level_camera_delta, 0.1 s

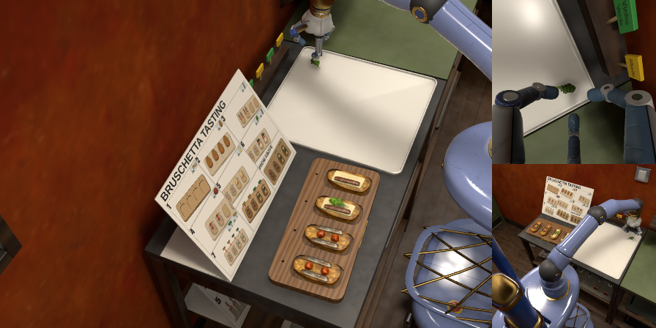R 109 1239 1409, -12 99 12, -13 -14 98, 46, tips 0 -34 137, 26 15 134, -26 15 134. Base. Camera 1309, -6 78 62, 100 7 0

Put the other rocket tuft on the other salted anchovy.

R511497494496456489497t500504495i500500498m500500498
